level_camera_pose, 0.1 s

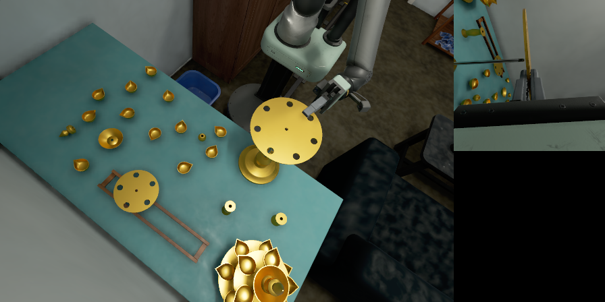R 298 521 347, -77 9 -63, -7 -100 -6, 4. Camera 808, 13 91 39, 99 -15 0
R575630337423509437493400494004

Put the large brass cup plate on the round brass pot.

R575631337423506437495400496000
